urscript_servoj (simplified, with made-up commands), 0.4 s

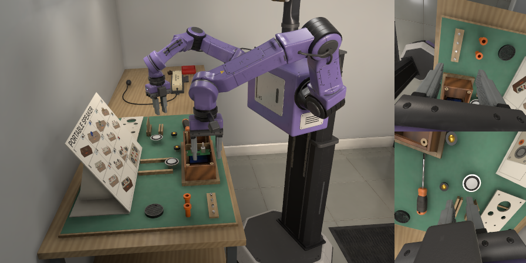R joints 124 48 60 99 -36 -101 -25, 511 -231 157, -2 1 -100, 98 17 -2, 24. L joints 156 21 14 96 -5 -78 -71, 517 262 204, 0 0 -100, 94 -34 0, 61. Torso joints 690. Base. Camera 872 1084 732, -33 -83 -45, -92 39 -4
right: servoj([2.1622, 0.8350, 1.0487, 1.7225, -0.6257, -1.7685, -0.4366])
right: rq_move(191)
left: servoj([2.7154, 0.3579, 0.2511, 1.6684, -0.0834, -1.3636, -1.2369])
left: rq_move(90)
set_torso([0.690])
set_base([0.000, 0.000, 0.0000])

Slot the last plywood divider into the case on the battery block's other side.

right: servoj([2.1323, 0.9071, 0.9079, 1.5314, -0.6838, -1.7042, -0.2609])
left: servoj([2.7143, 0.3576, 0.2509, 1.6676, -0.0836, -1.3637, -1.2371])
set_base([0.000, 0.000, 0.0002])
